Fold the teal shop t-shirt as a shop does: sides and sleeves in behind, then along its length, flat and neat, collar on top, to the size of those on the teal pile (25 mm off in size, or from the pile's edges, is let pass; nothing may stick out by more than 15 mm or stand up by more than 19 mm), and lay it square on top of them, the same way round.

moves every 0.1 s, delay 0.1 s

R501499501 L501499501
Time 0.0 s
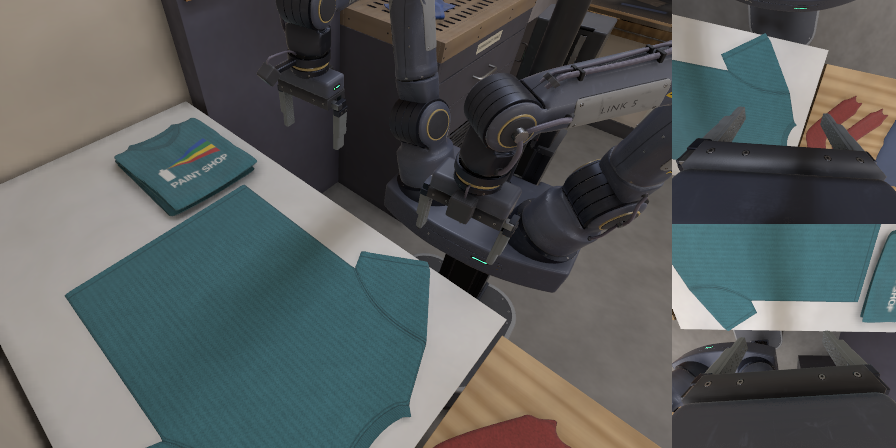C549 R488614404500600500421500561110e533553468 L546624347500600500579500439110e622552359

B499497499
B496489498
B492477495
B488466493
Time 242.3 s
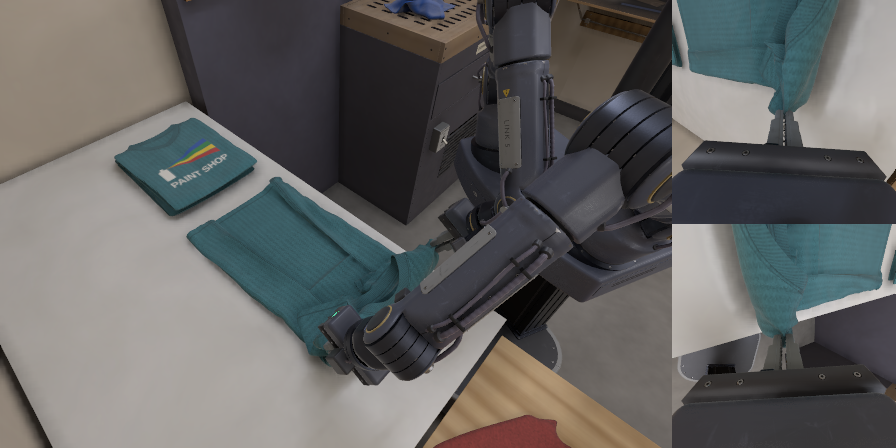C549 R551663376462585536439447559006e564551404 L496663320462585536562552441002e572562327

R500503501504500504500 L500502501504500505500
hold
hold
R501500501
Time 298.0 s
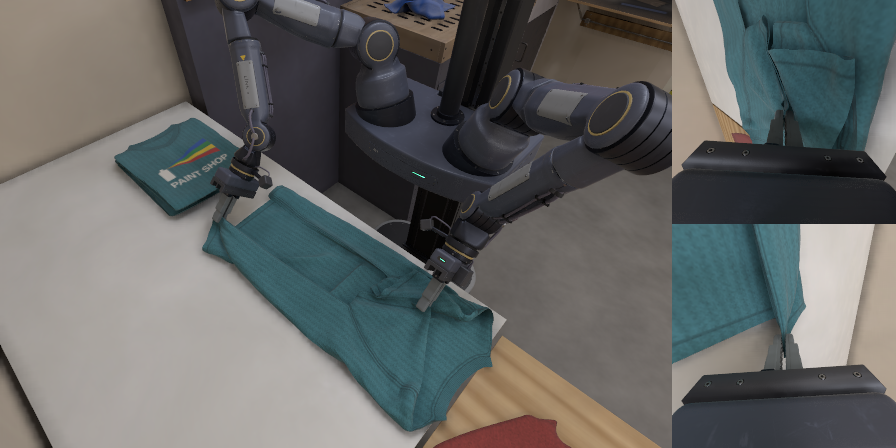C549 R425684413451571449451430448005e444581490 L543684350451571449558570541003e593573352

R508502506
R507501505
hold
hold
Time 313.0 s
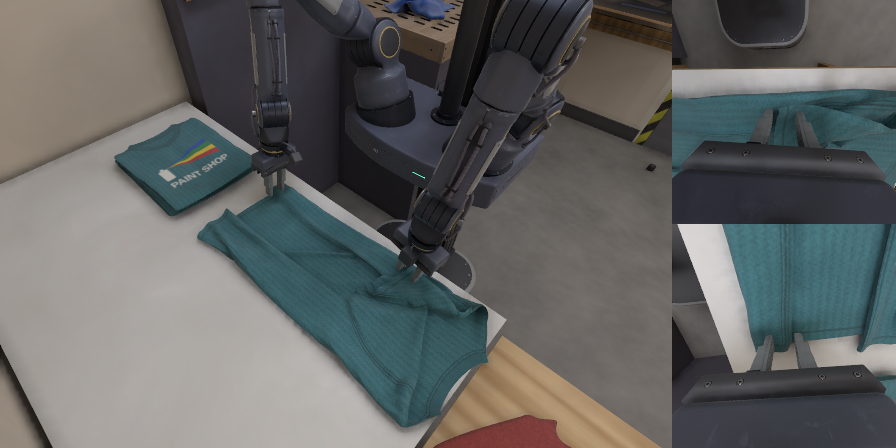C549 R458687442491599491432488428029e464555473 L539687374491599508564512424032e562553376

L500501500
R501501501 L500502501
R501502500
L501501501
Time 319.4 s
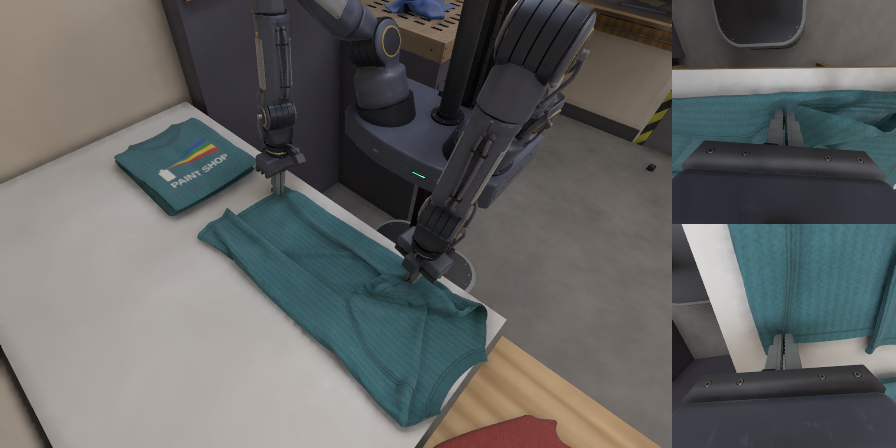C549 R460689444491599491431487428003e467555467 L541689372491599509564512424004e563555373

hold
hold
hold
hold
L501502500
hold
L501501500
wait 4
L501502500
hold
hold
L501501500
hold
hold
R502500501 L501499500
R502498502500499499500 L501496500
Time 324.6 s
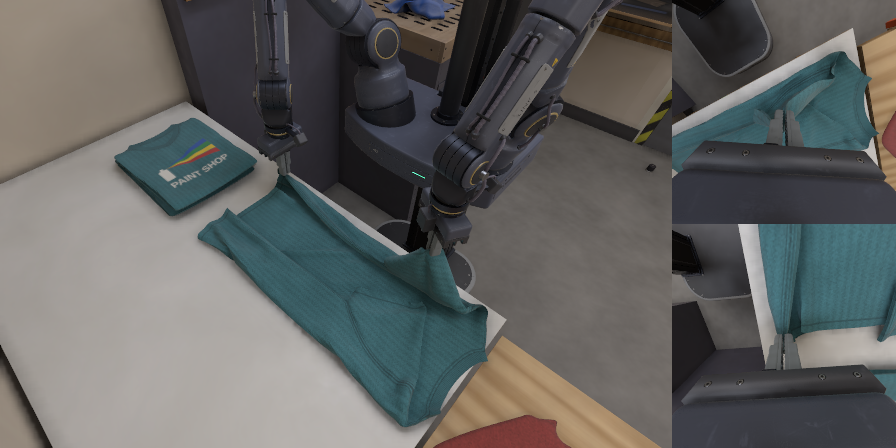C549 R465678452501600500431500427002e465550488 L548659369500600500525500403004e583534394

R505493508 L505486500500511500500
R505493509501500501500 L505484500500512500500
R505493509 L505483500500513500500
R506494509 L505483500499514500500
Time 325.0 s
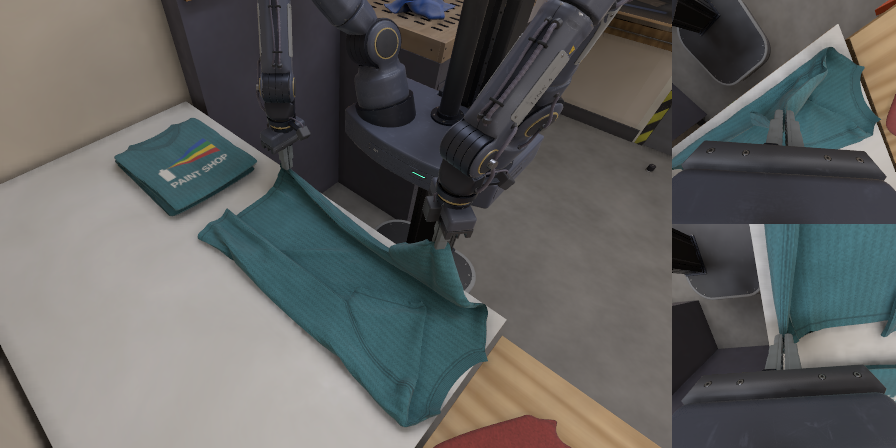C549 R467676455500600500431500428002e468547490 L549653369500600500510500400004e590532396

R506495510 L506483500500515500500
R506495511 L506484500500516500500
R506495510499500501500 L506484500500516500500
R506496511 L506484500500516500500
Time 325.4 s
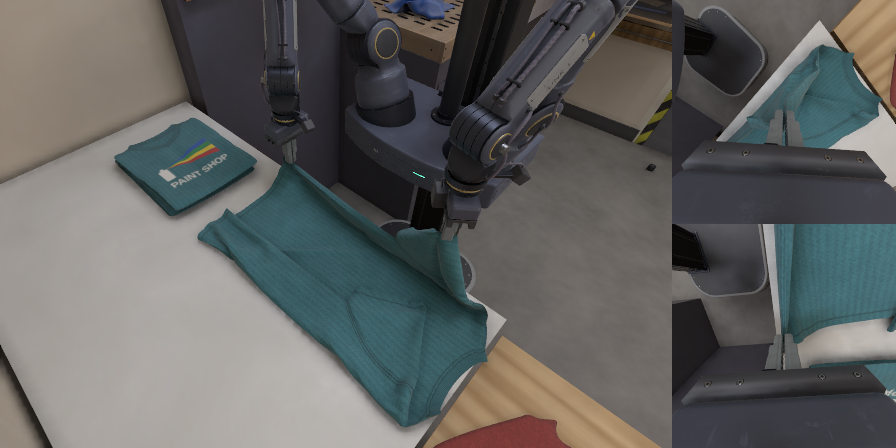C549 R469673459500600501431500427002e470545493 L552646368500600500488500401004e598531399

R506496511498500502500 L506485500500516500500
R505497510497500503500 L506485500500516500500
R505497510497500503500 L506486501500516500500
R505497510497500503500 L505487501500515500500
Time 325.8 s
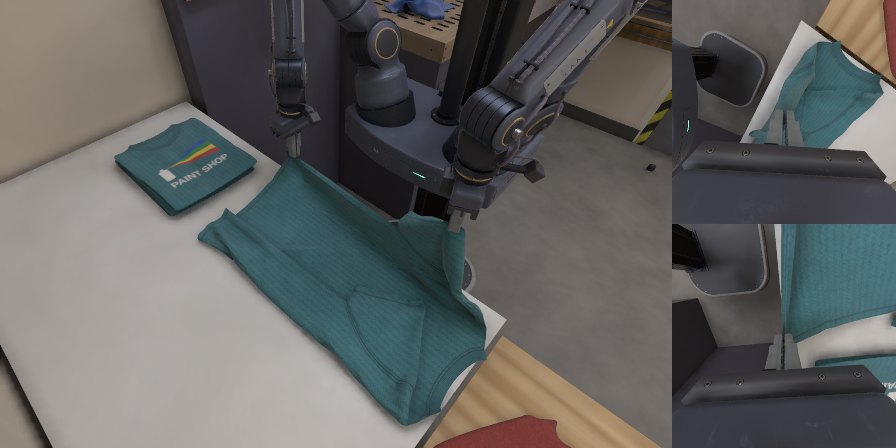C549 R471672463497600497431496428003e474542496 L554639368500600500464500407004e605531402

R505498510497500503500 L505488500500514500500
R505499509497500503500 L504490500500513500500
R504499507497500503500 L504492501500512500500
R504499506497500503500 L503493501500510500500
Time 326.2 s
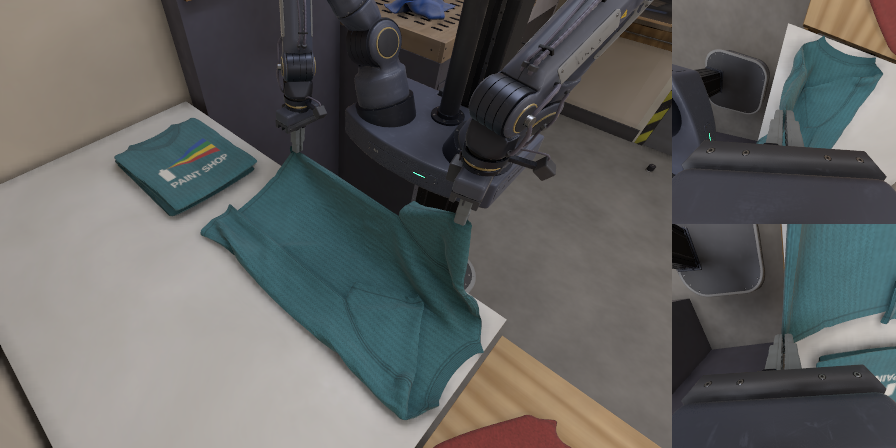C549 R473671467492599493432490428003e478539497 L556634368500600500446500416004e609531404

R503499504 L503495501500506500500
hold
hold
hold
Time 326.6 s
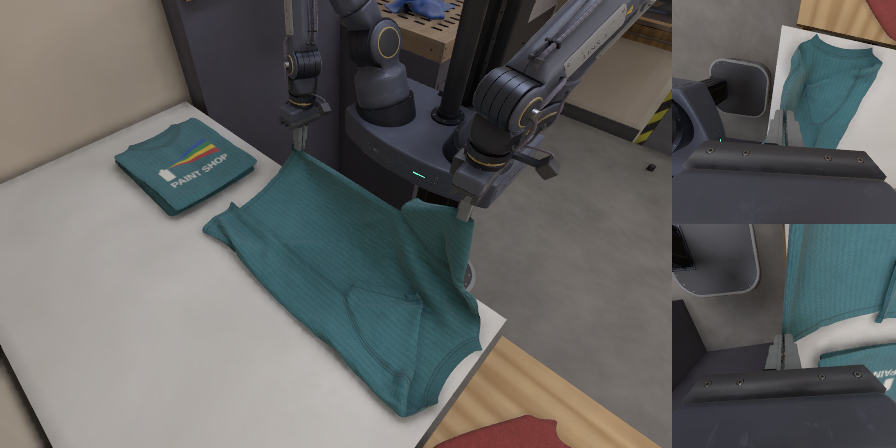C549 R474671468490599490432486428003e479538497 L556632368500600500438500422004e611531405

hold
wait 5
R499499500501500499500 L499501499500501499500
R498499498502500498500 L497502497501503499500
R497499497502500498500 L495503496501504499500
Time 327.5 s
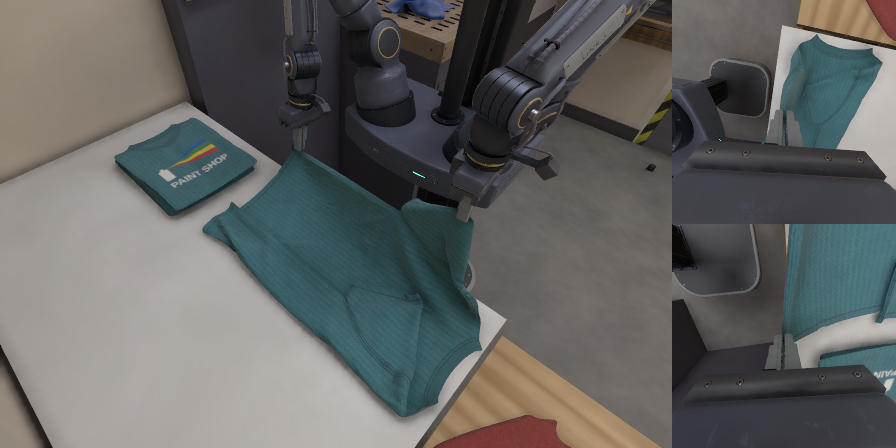C549 R474671468490599491432487428003e479538497 L556633368500600500438500422004e610531404

R497499496502500497500 L494504495501504499500
R496499495503500497500 L494506495502504498500
R496499494504500497500 L493507493502504498500
R496499493504500496500 L491508492502504498500
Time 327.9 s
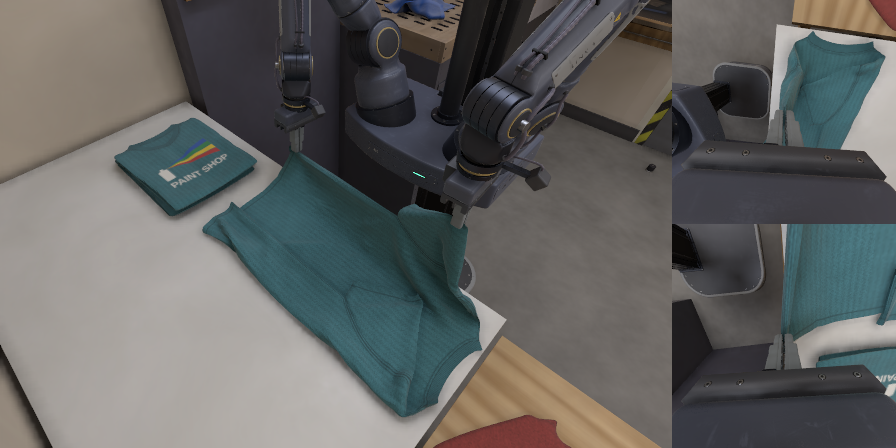C549 R472671466495600494431492428002e478539498 L554635366503600503433504426004e604531401

R495499493504500495500 L490509491502505498500
R494499492504500496500 L489511490503505498500
R494500490505500496500 L488512489503505498500
R493500489506500495500 L485514486504505497500
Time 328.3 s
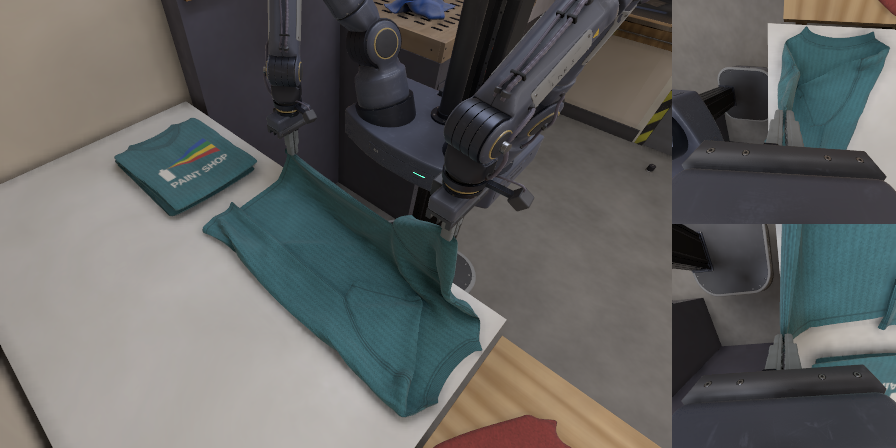C549 R469671463501600501431501428002e474542497 L549639362506600506429509430004e595533395

R491500488506500494500 L483517484504505497500e466513481
R490501488506500494500 L481520482504505498500
R490502487507500494500 L480521481504505498500
R490502486507500493500 L481522481504505497500
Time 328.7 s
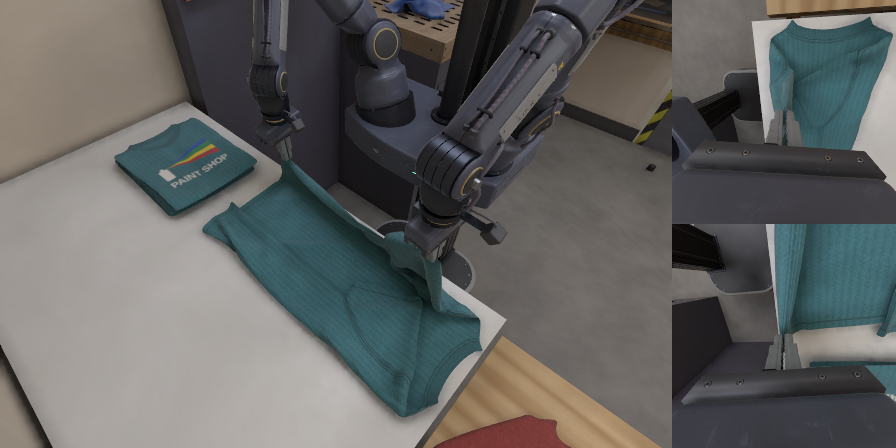C549 R465671457509599509432513428002e468547493 L541646355511599511424516437004e581538387

R490502486507500493500 L481523482504505497500
R490503487507500493500 L483523484504504498500
R491505487507500493500 L483524484504504498500
R491508487507500494500 L484524486503504498500
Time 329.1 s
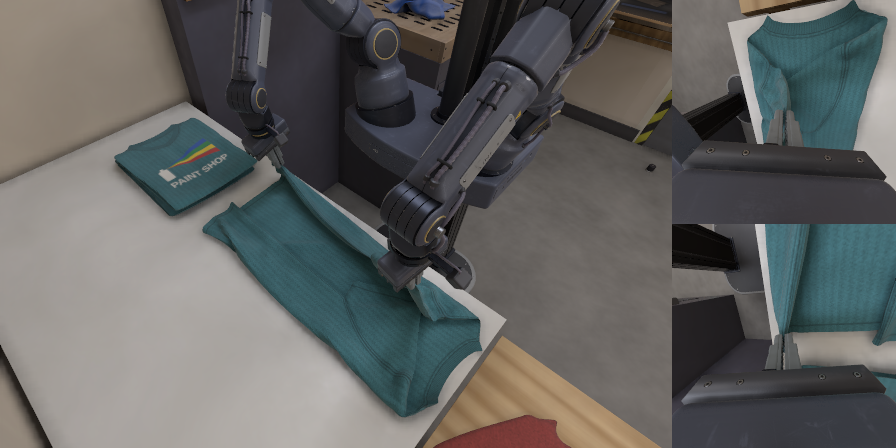C549 R461672451520596520434528430002e461554487 L533656347517597517421524443004e568549377

R491510488508500494500 L485525487503504498500
R492510489508500494500 L487524488504504499500
R493510490507500494500 L489522489504503499500
R494510492506500494500 L491519491503502498500
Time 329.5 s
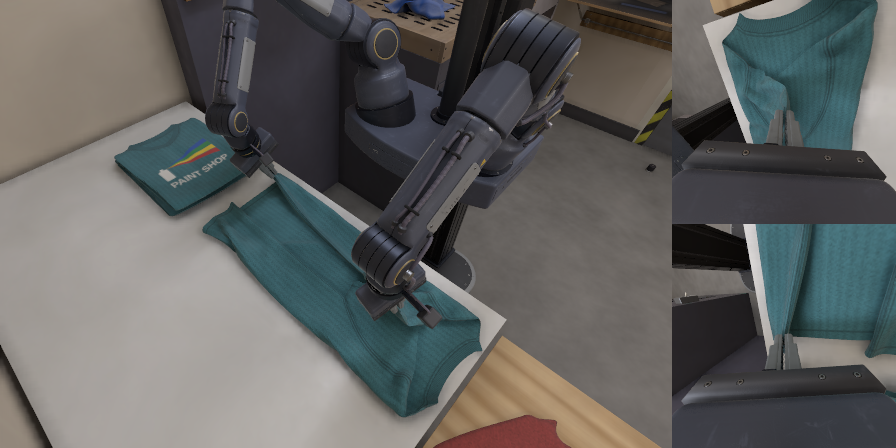C549 R457676446529591531438542434002e455564478 L526667341521595521419529449004e559562370

R495509493506500494500 L492517492502502498500
R495508494505500495500 L493515493501502499500
R496508495505500496500 L494514494501502500500
R497507496505500496495 L495512495502501500500
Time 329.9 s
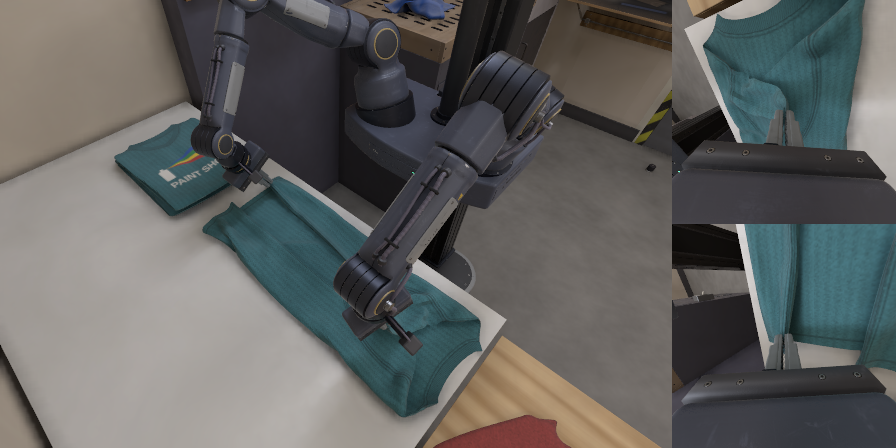C549 R454680442537585538442553439002e451574471 L522675337524594524418533453004e554572366

R498506496504500496500 L495511496502501499500
R499506497503500497500 L496509497
R499506498503500497500 L497508498
R499505499503500498500 L499506498501501500500
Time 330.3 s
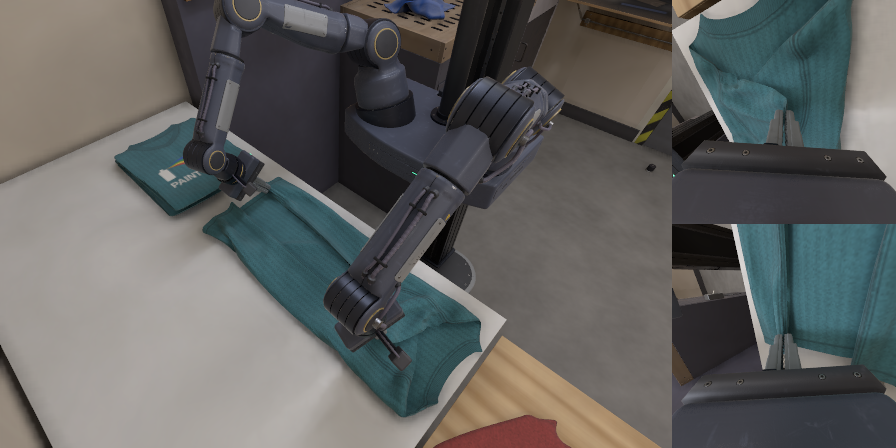C549 R453684441542580543445560442002e450581467 L520680335525593526418535455004e551579364

R499504499503500498500 L499505498
R500502500
hold
L501499501
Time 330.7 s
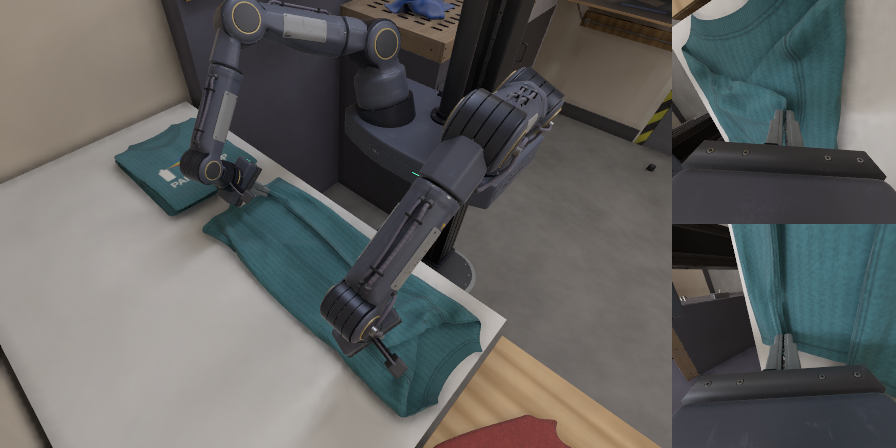C549 R452686440544577546447564444002e449585464 L519683334526593527418536456004e550582363

hold
hold
R500501499502500498500 L502501499505502496500
R500502498503500497500 L503503498510505493500
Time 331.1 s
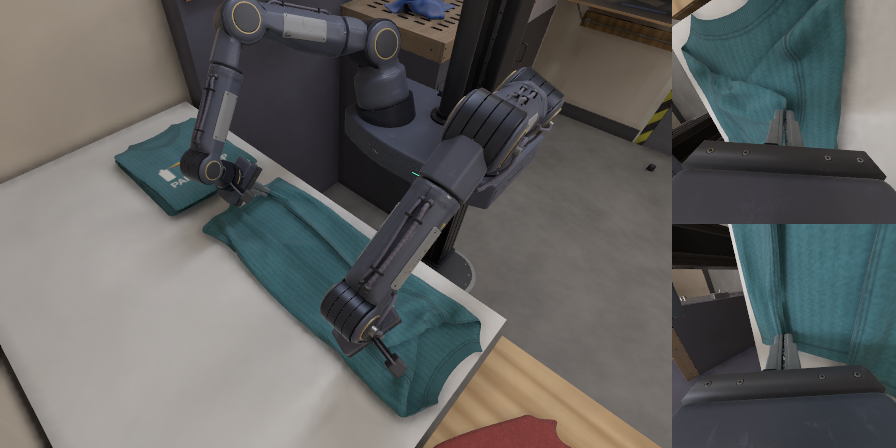C549 R452686440545577546447564445002e449585464 L519682334526593527418536456004e550582363

R499503498504500497500 L504505497512506493500
R500503499503500497500 L505504498511506495500
R500502499503500497500 L504503499509505496500
R500501500502500498510 L503502500506504498510
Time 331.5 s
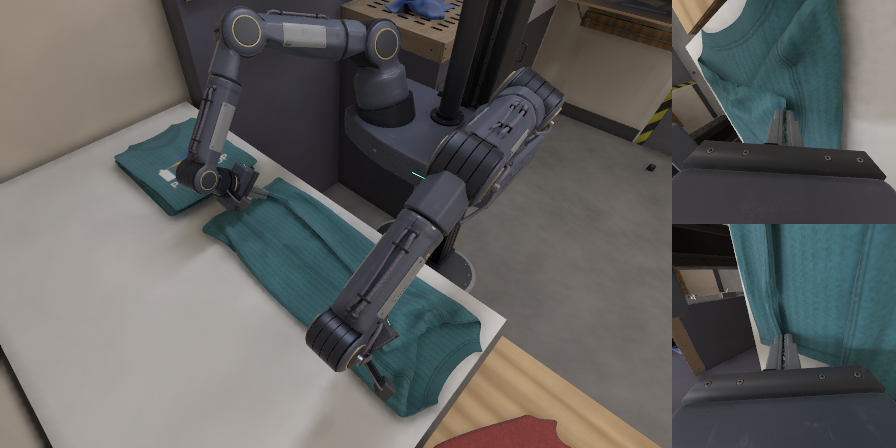C549 R451687439548572550451570448002e449590461 L520684333537584539419550470004e546597361

R500499500501500499508 L502500501503503499506
R501497500500500500514 L501498501501501500512
R500496500
R499496499500500500516 L499498500500500500504
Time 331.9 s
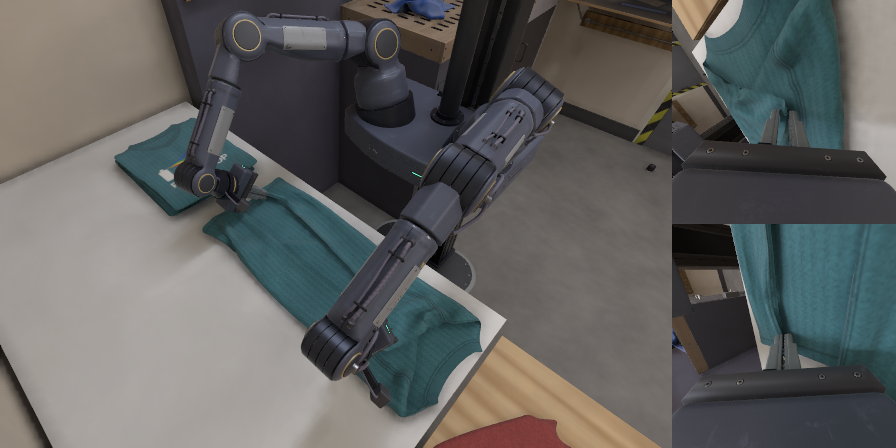C549 R451687439549571551451571449006e449592460 L520685332540582541418552475009e545603361

R498495497499500501500 L496497499499500501500
R496494495498499502500 L493496498497500503500
R494492493497499503500 L491495497495500505500
R493491492495500504500 L489495496493500506500
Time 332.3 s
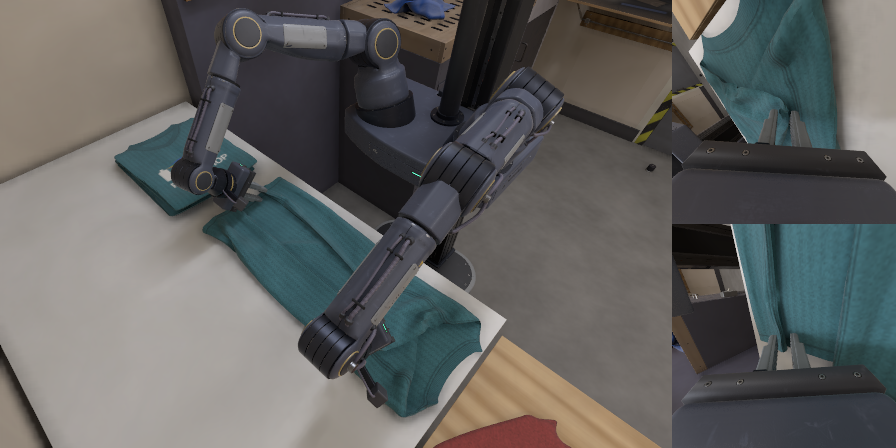C549 R449685437547572550451569447018e449591460 L518684331537584539417549474018e545602361

R492489491493501507500 L488493495492499507500
R492487492491501509506 L488490495491498507506
R494484493489501511500 L490485496490497508500
R496481496489501512512 L492480498488496508506
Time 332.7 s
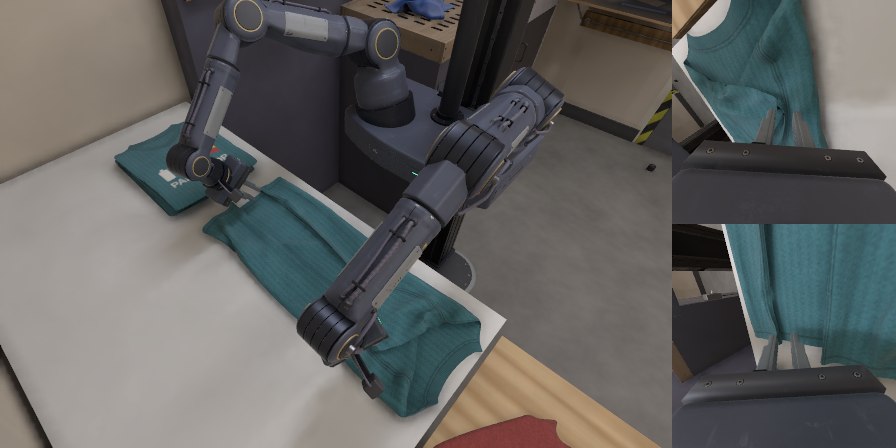C549 R446680433539582541443557441018e451584463 L512681329528591529413537467024e546594362

R498477499490503512500 L493474502487494509500
R501474501490506513510 L493471507487492509506e511451517
R504473504489508513500 L493470511488490509500e511453521
R506475506490508512500 L493473514489490508500
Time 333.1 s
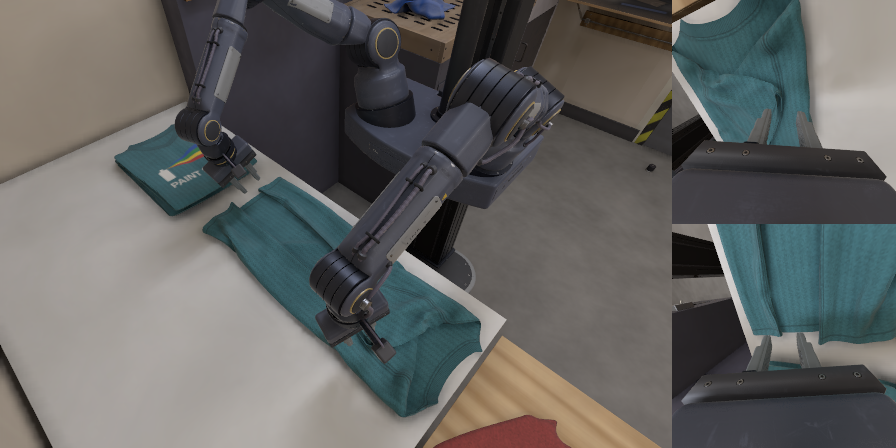C549 R445670433524594526430535438036e455567472 L509670331513598513414518453036e551574367

R505484505494505507500 L496483510493494505500
L499494504498498502500
hold
L501500500
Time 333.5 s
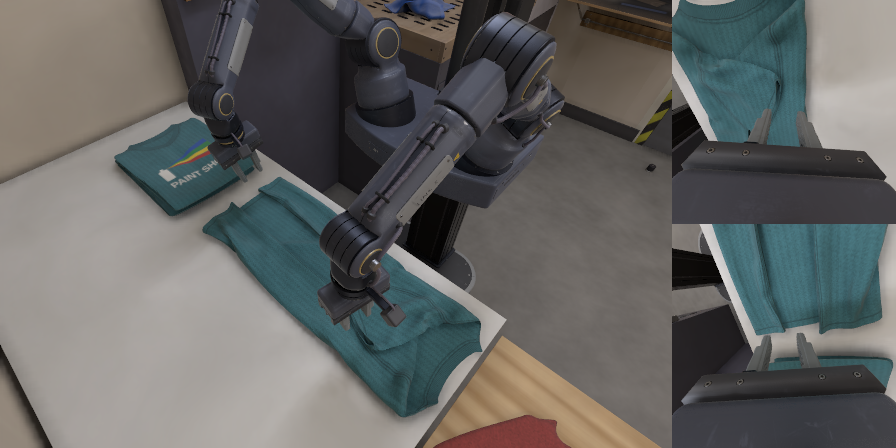C549 R447665434517597517424524440036e460557479 L507664334506600506417508445036e554562373

R501499501500501501500
R503499503500504502500 L502499500500501500500
R504499505500507502500 L501500498500502500500
R505500506499510503500 L501500497499502501500
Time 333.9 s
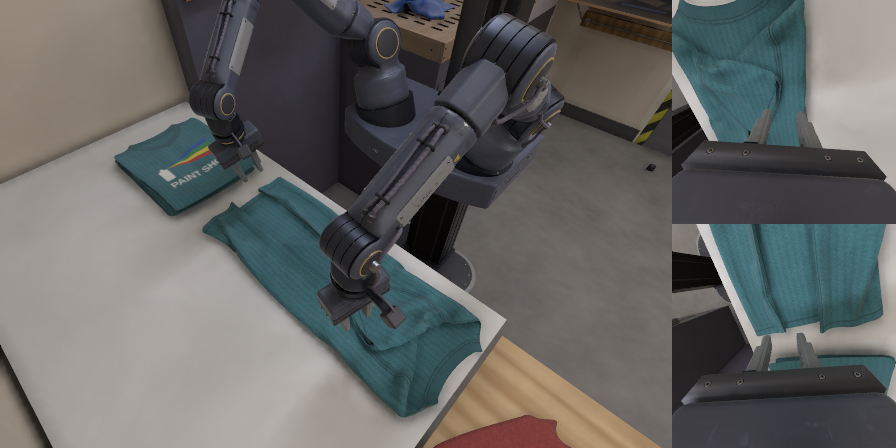C549 R447665435516597517421523443036e461556479 L507664334506600506416509446036e554562373

R506500507499512503500 L502500497499503501500
R507500508499513504500 L503500497500504501500
R508501508499514504500 L503501496500504501500
R508501508499515504500 L502501496499504501500
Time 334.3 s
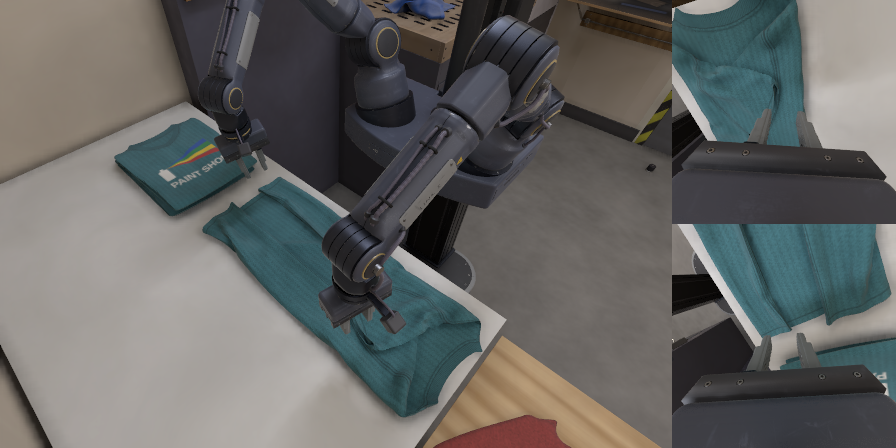C549 R449665437514598513411518458036e463553482 L508664332505600506414507450036e555562372

R508501509499516503500 L502501497499504501500
R508501509498517503500 L502501497499504501500
R508501509498517503500 L502501496500505501500
R508502509499518503500 L502500495500505501500
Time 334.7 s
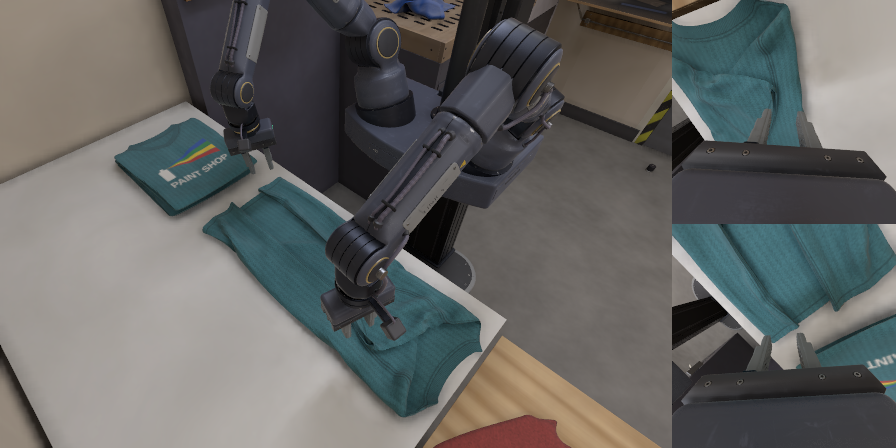C549 R453666441512599507403513480036e466549484 L508665330504600504411506455036e556563371

R508502508499518502500 L502501495499505501500
R507502509499519502500 L502501495499505501500
R507502509498518502500 L503501496499505501500
R507502508498518502500 L503501495499505501500
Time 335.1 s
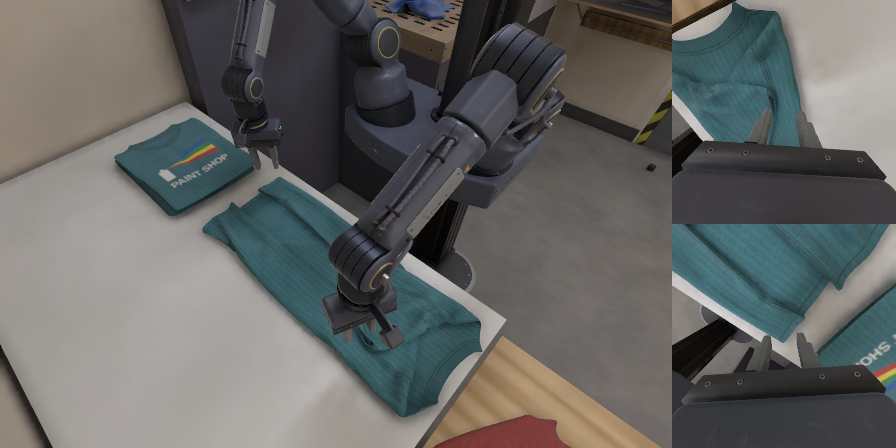C549 R455667444510599503401509507036e469546486 L509666328503600503408504462036e557564369

R507502507499518501500 L502500495499505501500
R506503507499518501500 L502501495499504501500
R506504507499517500500 L502501496499504501500
R506503506499516500500 L502501496500505501500
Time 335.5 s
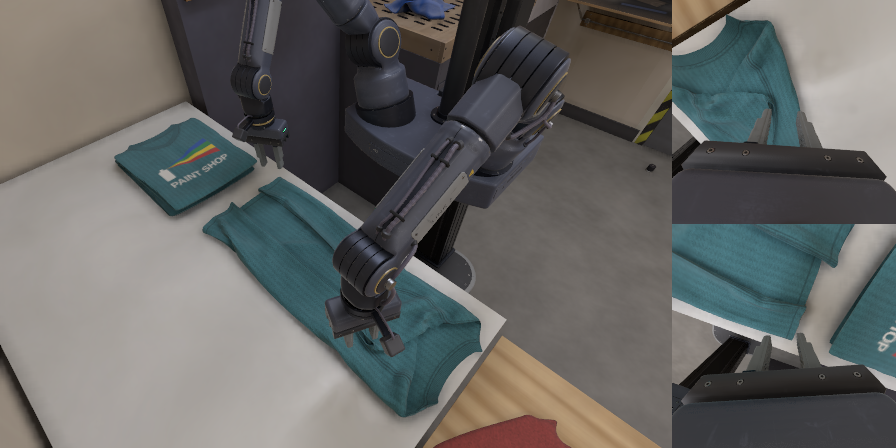C549 R458669447508600499406508533036e472544487 L510666325502600502405503468036e558564368

R506503506499515500500 L502500496500505501500
R505503506499515500500 L502500496499504501500
R504504506499514500500 L502500496499503501500
R504503505499512500500 L502501497499503500500
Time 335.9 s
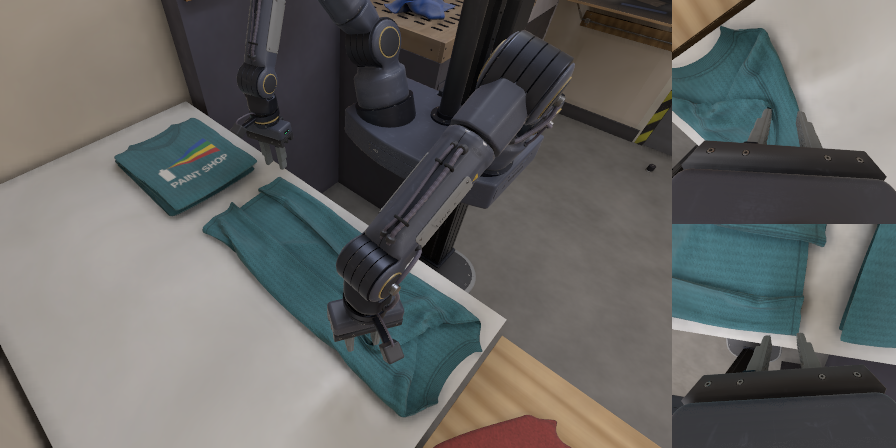C549 R460670450508600496416509554036e473543487 L510667324501600501403501475036e559565367

R504503504499512499500 L502501497499503500500
R504502503499511499500 L501500498500503501500
R503502503500508500500 L501499498500503501500
R502501502500505500500
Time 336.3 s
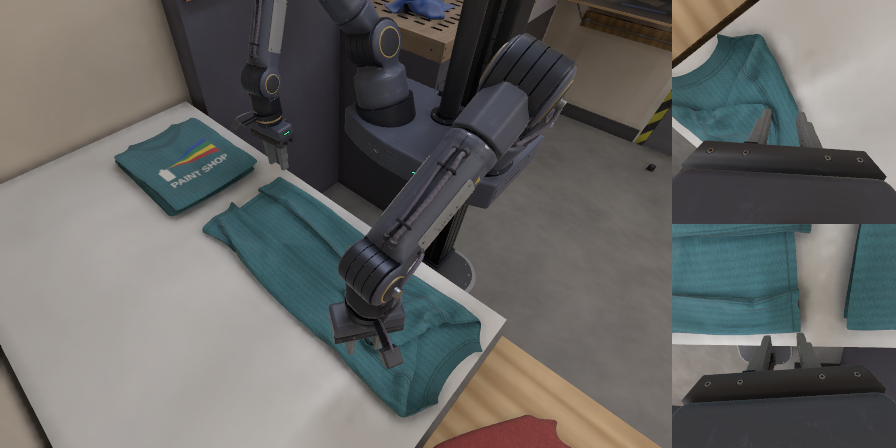C549 R461672451508599493426510567036e473543487 L510667322500600500402500479036e559566366

hold
hold
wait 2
B500500499
R501500499500499500500 B500501498
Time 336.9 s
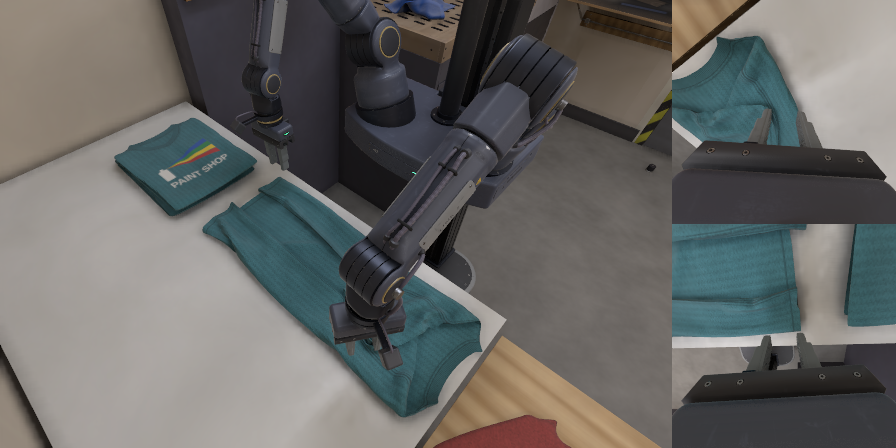C549 R462672451507599493428510569036e473543486 L510667322500600500402500480036e559566366

R501500498 L501500501 B500501497
R501499498500499500500 B500501496
R501499498500499500500 B500501495
R501499497500499500500 B500501494
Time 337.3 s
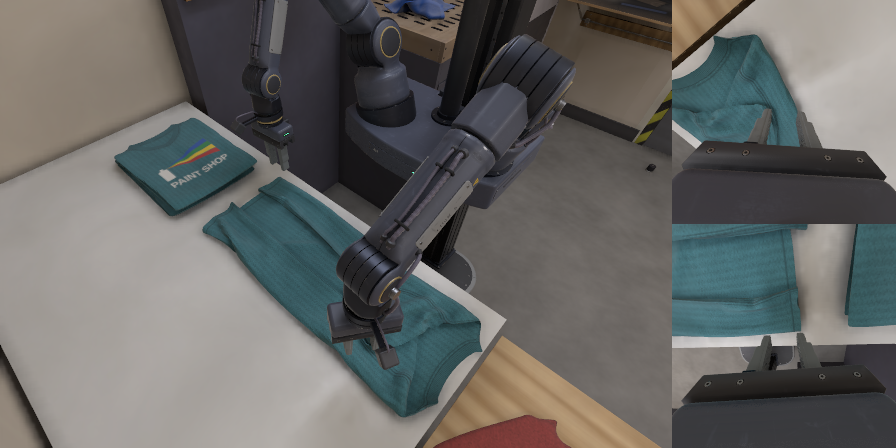C549 R462672451508599493428510569036e473543486 L509667322500600500402500481036e559566366

R501499496500498500500 B500501493
R500499496 B500502492
R500500496500498501500 B500502491
R501500494500498501500 B500502490
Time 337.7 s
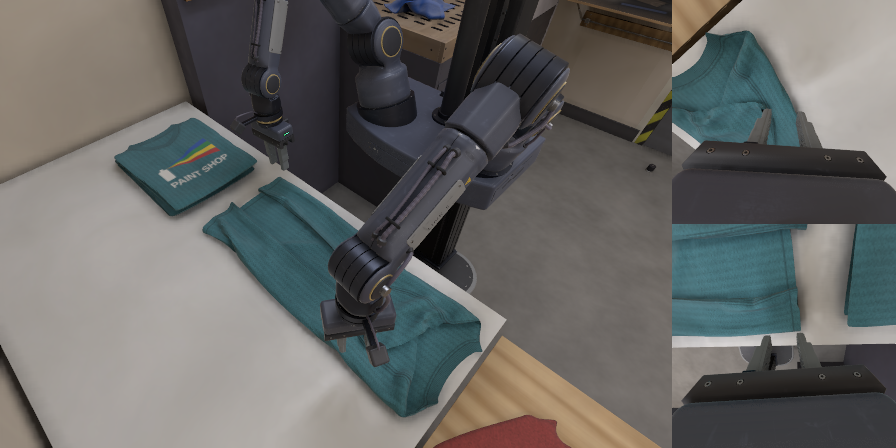C549 R462672451508599493428510569036e474544487 L506667323500600500401500483036e557566366

R501499494500498500500 B500502490
R501499494500498500500 B500503489
R501500493500498500500 B500503487
R501500492500497500500 B500503486
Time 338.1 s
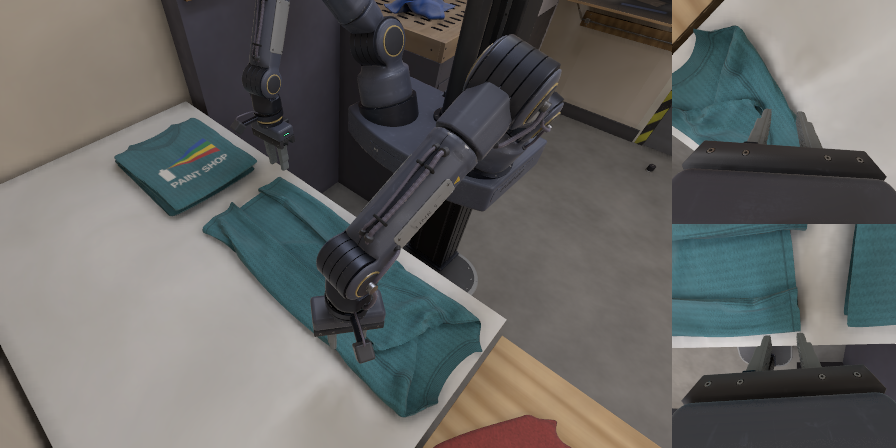C549 R462672451507600494428510568036e475544487 L502667325500600500401500487036e554566366

R501499492500497500500 B501503485
R501499492499497500500 B501504485
R501499491499497500500 B500504484
R501499490500497500500 B500504484
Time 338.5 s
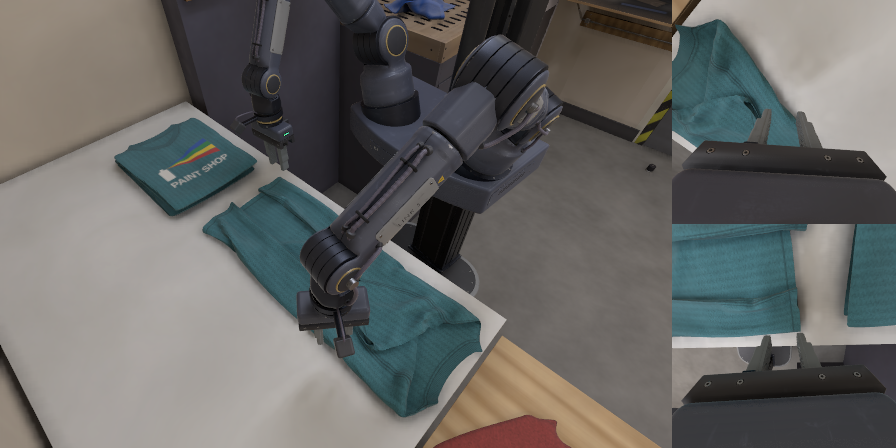C549 R461672451507599493428510569036e476545488 L497668326500600500400500491036e551566365

R501499490500496500500 B500504482
R500500490500496500500 B500504482
R501500490500496500500 B500504481
R502499489500496500500 B500504481
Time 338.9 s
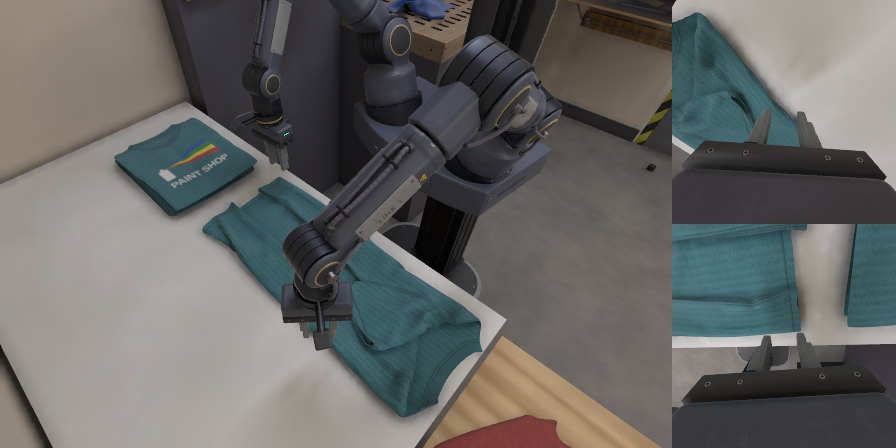C549 R462672451508599493428510568036e477546490 L490667329500600500400500496036e546566365

R501499488500496500500 B500504479
R501499488500496500500 B500505479
R501500488500496500500 B501505478
R501500487500496500500 B501505478
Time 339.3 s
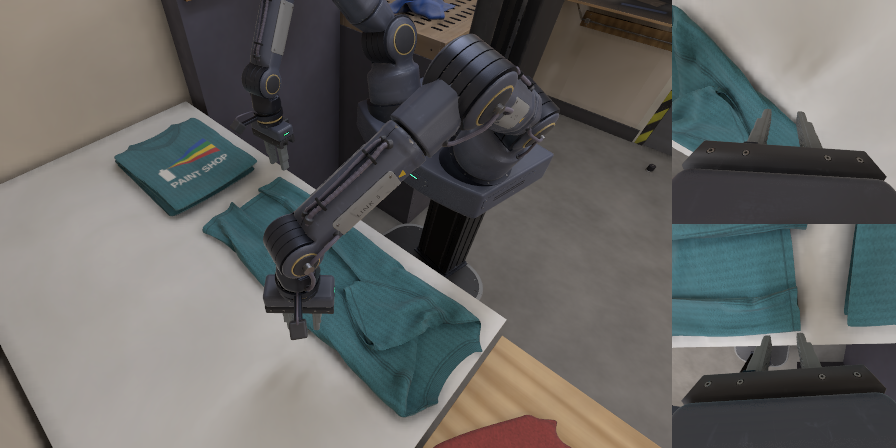C549 R462672451508599493428510568036e479547491 L483667333500600500400500502036e541566365

R501499487500495500500 B500505478
R501499487500495501500 B500505477
R502499487500495501500 B500505476
R501500486499496500500 B500506476
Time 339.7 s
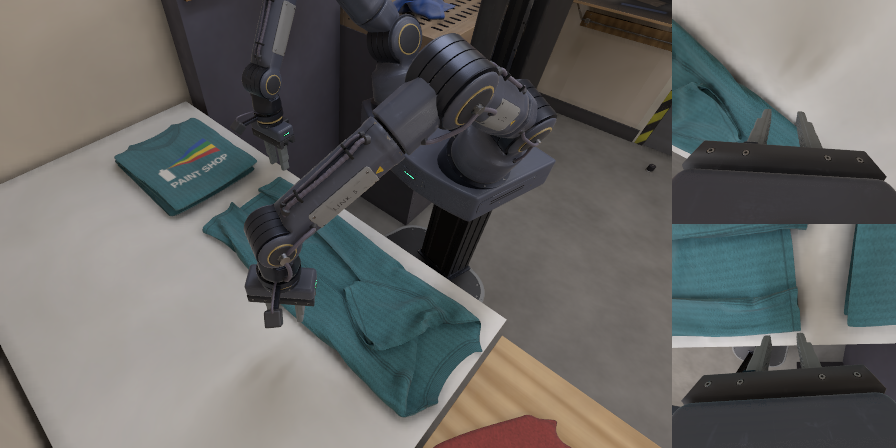C549 R462672451507600494428509568036e481548492 L475667338500600500400500509036e535566366

R501500486499496500500 B500506476
R501499487500495500500 B501505476
R501499486500494500500 B501505475
R501499486500495500500 B500506475
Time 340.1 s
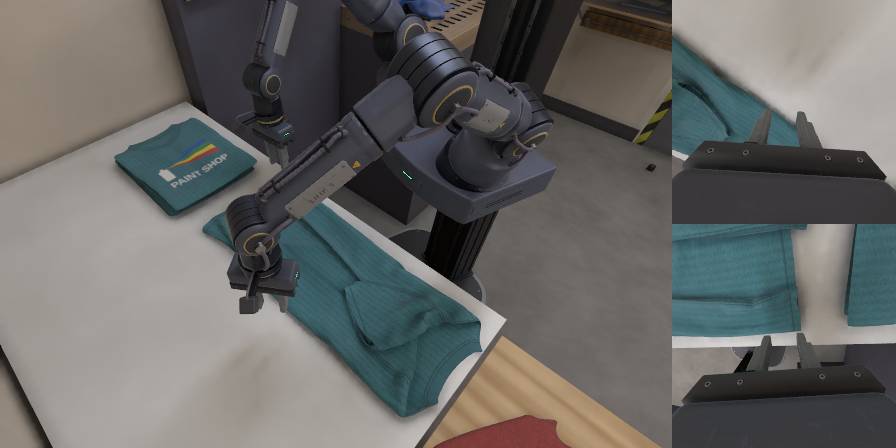C549 R461672451507600493428510569036e483550493 L467667343500600500401500516036e529566367

R502499485500495500500 B500506474
R502499485500495500500 B500506474
R501500486500495500500 B501506474
R500500485500495500500 B501506474
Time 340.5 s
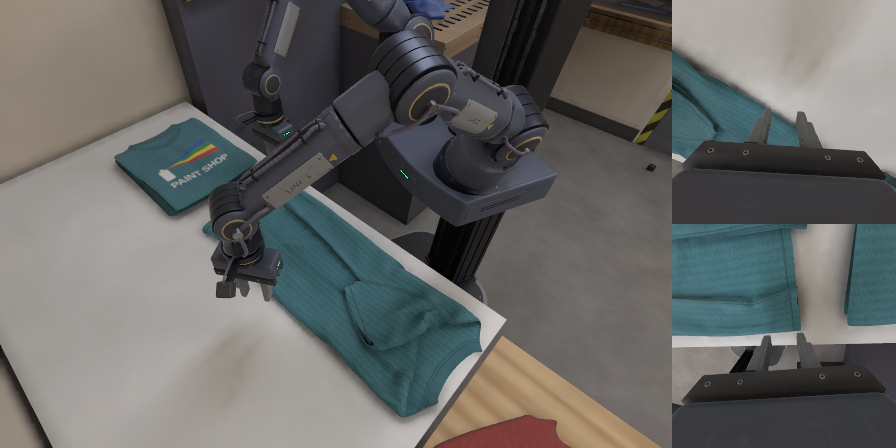C549 R462672452508599493428510569036e485551494 L459667350500600500403500524036e523566369

R501499484500495500500 B500506474
R501499485500495500500 B500505475
R502499486500495501500 B500505474
R501499486499495501500 B501506475
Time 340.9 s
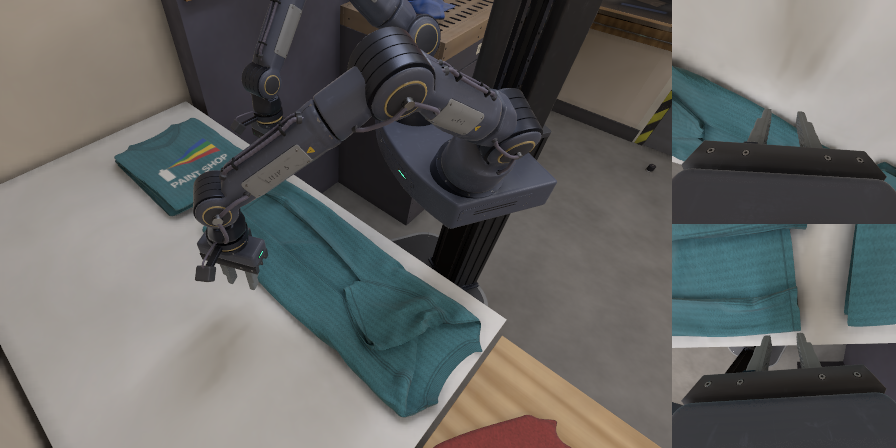C549 R462672451508600494428510569036e487553495 L452667357500600500405500531036e517566371

R501500486499495500500 B500506475
R501500485500495500500 L501499500 B500506475
R501499486500495500500 B500505475
R502499486500495500500 B501506475
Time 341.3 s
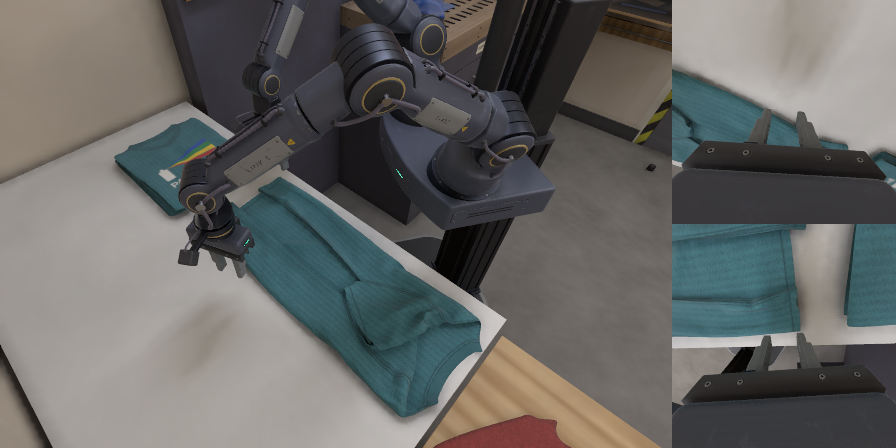C549 R462672451507600493428510569036e490554496 L445667364500600500408500538036e511566373

R501500487500495500500 B501506476
R501499486500495500500 B500506475
R501499486500495500500 B500505476
R502499487500495500500 B500505477
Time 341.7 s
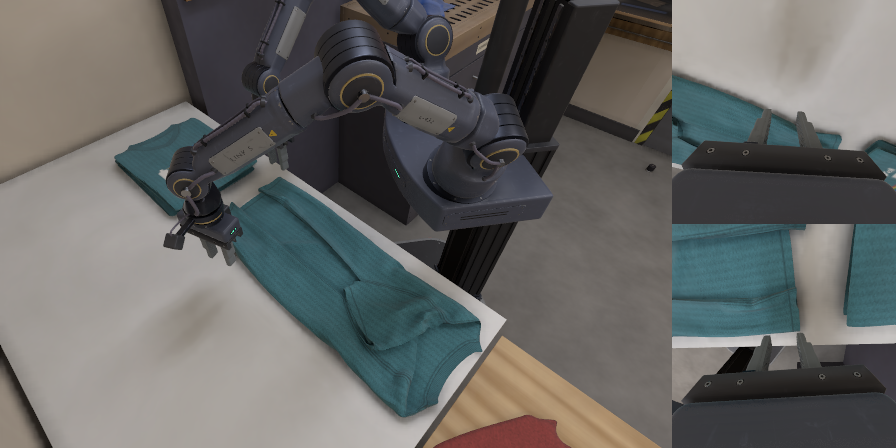C549 R461672452507599493428510569036e492556496 L439668372500600500411500545036e505566376

R501500487500496500500 B500505477
R501500487500496500500 B500505478
R502499487500496500500 B501505478
R501499488500496501500 B501505478
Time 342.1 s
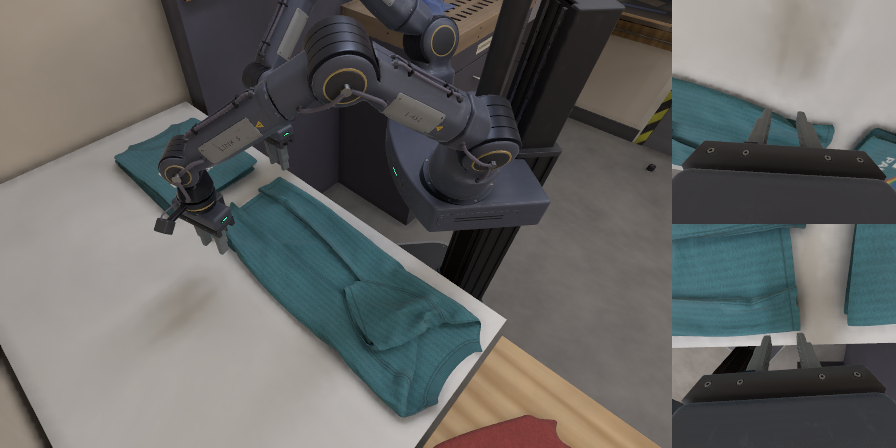C549 R462672452508599494428510569036e494558496 L434667379500600500414500551036e500566379

R500499488500496501500 B500504479
R501499488499496500500 B500504480
R502499489499496500500 B500505480
R501500490500496500500 B500505481
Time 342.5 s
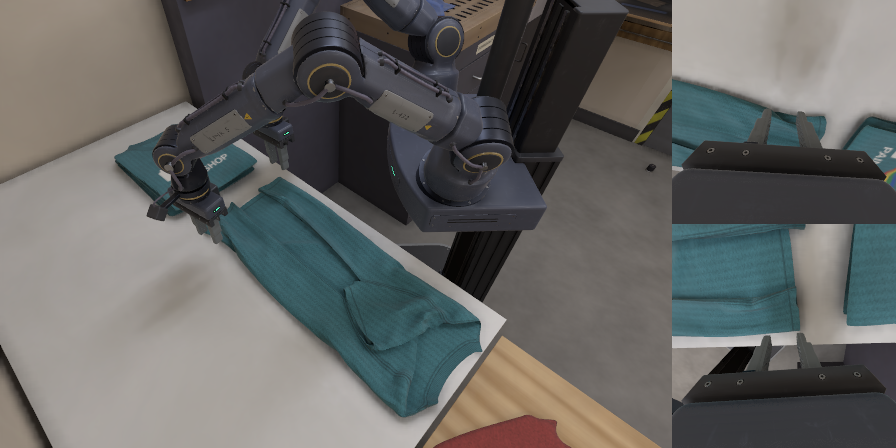C549 R462672452507599493428510569036e496559496 L430667387500600500417500556036e496566382

R501500489500496500500 B500504482
R501499490500496500500 B501503483
R501499491500497500500 B501504483
R501499491500497500500 B500504484
